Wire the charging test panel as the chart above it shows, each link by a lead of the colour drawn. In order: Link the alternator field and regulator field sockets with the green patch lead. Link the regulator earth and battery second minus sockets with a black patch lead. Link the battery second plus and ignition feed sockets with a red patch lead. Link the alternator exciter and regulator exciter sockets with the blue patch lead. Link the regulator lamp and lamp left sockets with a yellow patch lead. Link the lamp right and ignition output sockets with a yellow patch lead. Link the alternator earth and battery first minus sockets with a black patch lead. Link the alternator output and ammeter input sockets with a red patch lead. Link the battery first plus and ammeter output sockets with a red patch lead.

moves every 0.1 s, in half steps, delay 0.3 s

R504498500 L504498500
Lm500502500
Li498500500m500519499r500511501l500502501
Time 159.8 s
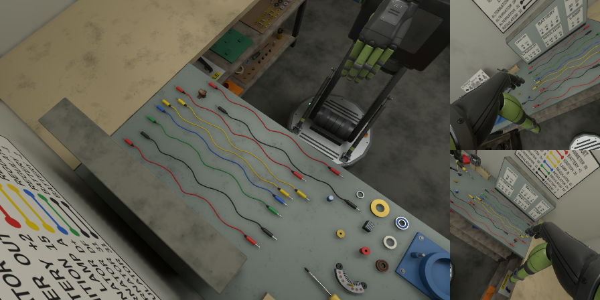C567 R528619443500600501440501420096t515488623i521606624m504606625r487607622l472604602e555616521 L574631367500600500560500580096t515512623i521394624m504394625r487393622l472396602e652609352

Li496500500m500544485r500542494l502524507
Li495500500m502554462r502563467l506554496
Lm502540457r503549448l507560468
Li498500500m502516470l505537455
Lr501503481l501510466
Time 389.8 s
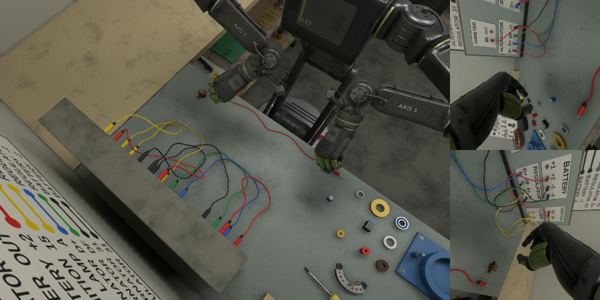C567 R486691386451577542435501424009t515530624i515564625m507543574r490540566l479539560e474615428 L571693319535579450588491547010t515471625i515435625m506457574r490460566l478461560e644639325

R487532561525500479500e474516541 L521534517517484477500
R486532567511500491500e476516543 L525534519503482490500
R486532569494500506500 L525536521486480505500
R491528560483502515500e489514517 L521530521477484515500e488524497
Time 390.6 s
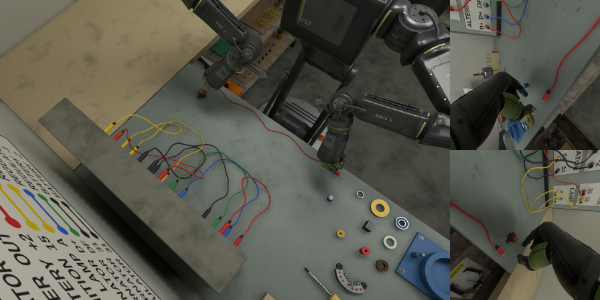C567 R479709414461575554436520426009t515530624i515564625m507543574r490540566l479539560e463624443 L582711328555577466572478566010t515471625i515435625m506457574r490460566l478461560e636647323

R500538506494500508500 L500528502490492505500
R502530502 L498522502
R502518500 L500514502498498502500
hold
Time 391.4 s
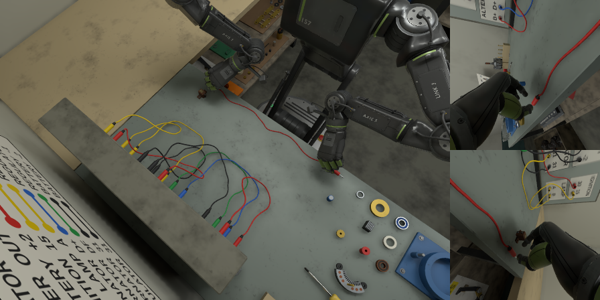C567 R479721418451577542435500424009t515530624i515564625m507543574r490540566l479539560e462637439 L583721328549576457566500576010t515471625i515435625m506457574r490460566l478461560e631657323

hold
L502498500
R502498500
hold
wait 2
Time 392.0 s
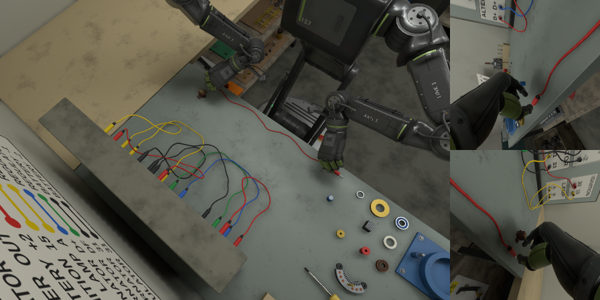C567 R479721418451577542435500424009t515530624i515564625m507543574r490540566l479539560e462637439 L583721328549576457566500576010t515471625i515435625m506457574r490460566l478461560e631657323

R504514506500498500500 L504510498502500500500
R505528510e505520486 L506524496
R504530508500498500500 L506528498
R502526504 L502524500
R502520504 L500518502
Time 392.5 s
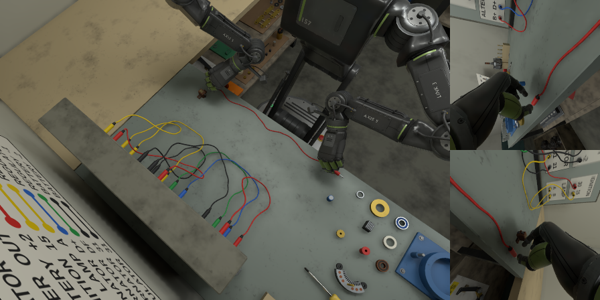C567 R479722418451577542435500424009t515530624i515564625m507543574r490540566l479539560e462638439 L583722328549577458566500576010t515471625i515435625m506457574r490460566l478461560e632657323

R500512502 L500512502
Lt502500500
Li500501501
Lt502499500i500500501
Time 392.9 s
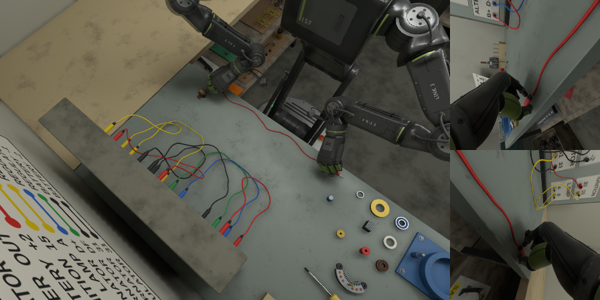C567 R480728419451576541436500423009t514530624i515564625m507543574r490540566l479539560e463642436 L584727327549577458565500576010t513471624i515435625m506457574r490460566l478461560e632659324

Rt503499501 Lt503494499i501504499m500500499r500500499l500500499
Rt502504500i500496500 Lt503488497i502509497m500500497r500500497l501500497
hold
Rt502505500i501495500 Lm500500497r500500497l501499497
Rt502505500i501495500 Lt501496499m500500497r500500497l501499497
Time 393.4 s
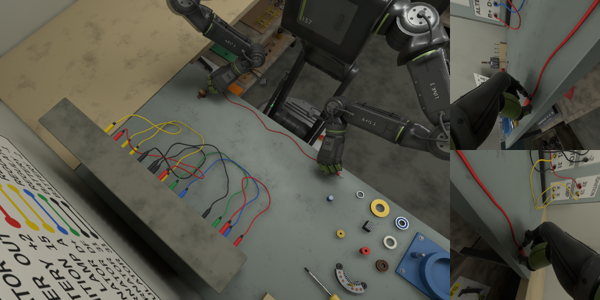C567 R480728419450576541436499424009t513530624i515564625m507543574r490540566l479539560e463642436 L584727327548576457565501576008t513470624i515436625m506457574r490460566l478461560e631659324

R502510506i501494500 Lm500500497
R502510506t501505500i501493500 Lm500500497r500500497l500500498
Rt501505500i501492499 Lt501497499m500500497l500500498
Rt501503499i501494498 Lm500500497r500499497l500500498
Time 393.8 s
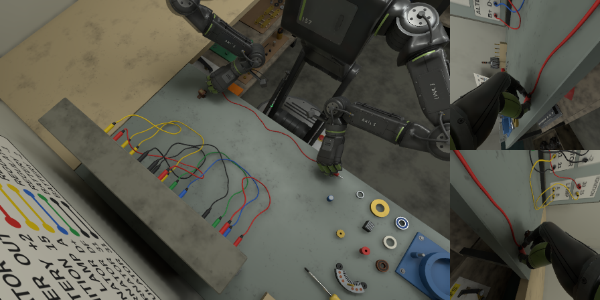C567 R479728419450576541436499423004t514533624i515561626m507543574r490540566l479539560e463642436 L584727327548576457565501576000t515462622i515438624m507457570r490460562l479460556e631659324

Rt502506497i502490496m500500498r500500498l500501498 Lm500500497l500499498
Rt502510496i502486495m500500497r500500497l501500497
Rt502509497m500500497l501500497 Lm500499498r499499499l500499499
Rt501508498m500500497r500500497l501500497 Ll500499499
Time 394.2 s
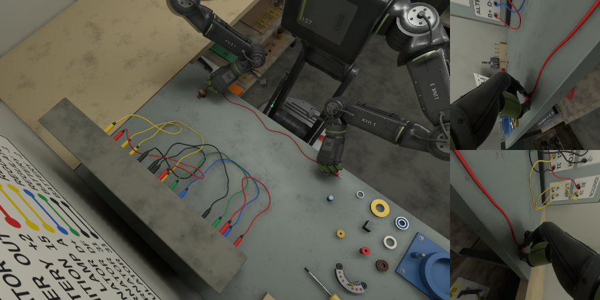C567 R479727419450576541436498423001t514536625i515560627m507544574r490540566l479539560e463642436 L584727327548576457565501576000t515462622i515438624m507456566r490460558l479460553e631659324

Rm500500497r500500497 Lm500499499r500499499
Rm500500497r500500497l500500498 Lr500498499
Rm500500497r500500497l500500498
Lt501498500i501505499
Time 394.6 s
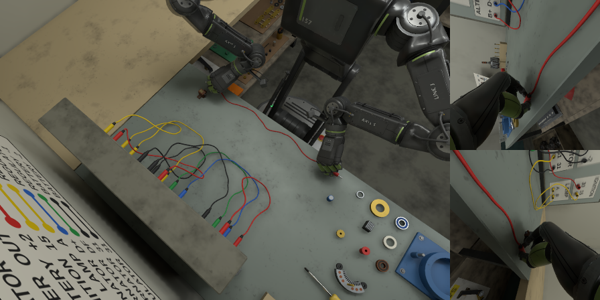C567 R479728419449576541436498423000t515537624i515560626m507544571r490540563l479539556e463642436 L584727327548576457565501576000t515462622i515438624m507456563r490459557l478459551e631659324

Rm500500497r500501497l500501498 Lt500499500i500502500r500501500
Lt500501500i500499500
Rm500500497 Lt500502500i500498500
Rr500501499l500501499
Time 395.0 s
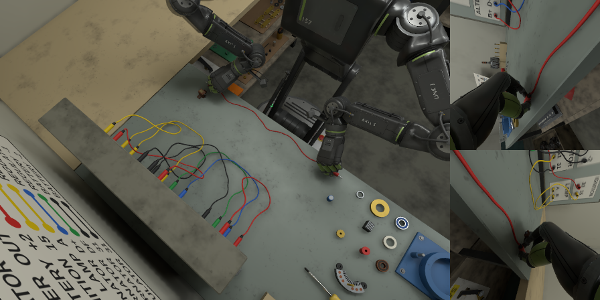C567 R479728419449576541436498423000t514537624i515560626m507544567r490540559l479539554e463642436 L584727327548576457565501576000t515462622i515438624m507455563r490457556l478458551e631659324

hold
Rm500501498r500501499l500501499
hold
Lt501501502i500500501m499501512r500502510l501503509
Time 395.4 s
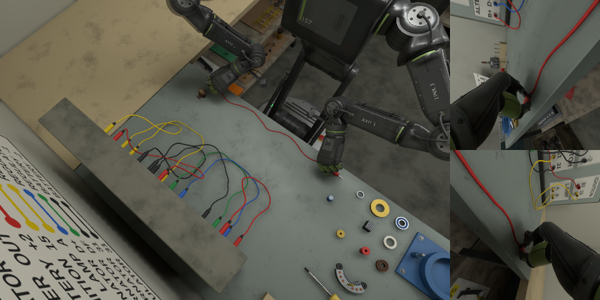C567 R479728419449576541436498423000t514537624i515560626m507544564r490541557l478540552e463642436 L584727327548576457565501576002t514463622i515437624m507455563r490458556l478458551e631659324

Rr499501499
Lt501500501i500501501
Lt501498501i500502501
L502506502i500498501
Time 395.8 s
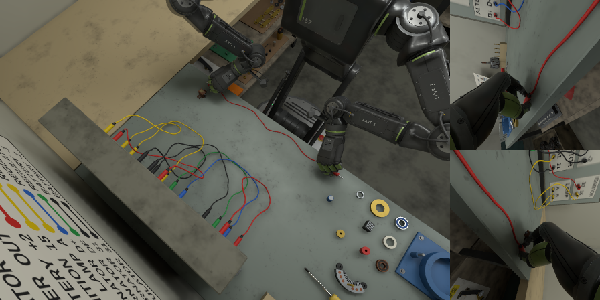C567 R479728419449576541436498423000t514537624i515560626m507545562r490542556l478541551e463642436 L584727327548576457565501576001t514463623i515437624m506457569r490460562l479461556e631659324

Lt501500500i500501500
Lt502496498i501505498m500500498r500500499l500500499
Lt502492497i501509497m500500497r500500497l500500497
Lm500500497l501500497
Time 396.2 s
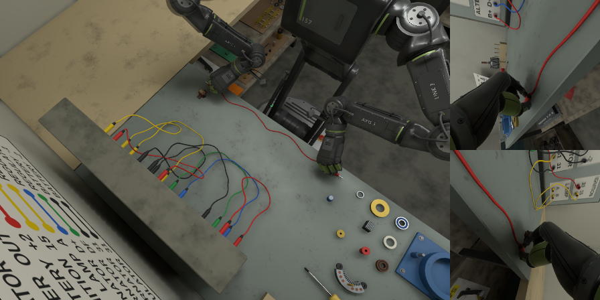C567 R479728419449576541436498423000t514537624i515560626m507545562r489542556l478541551e463642436 L584727327548576457565501576001t514462625i515437625m506456575r490460566l479461560e631659324

Lm500500497r500500497
Lm500500497r500500497l501499497
Lm500500497
Lm500500497r500500497l500500498
R502508508t501509497i503484495r500501500 L504504504t502491497i502510497m500500497r500499497l500500498
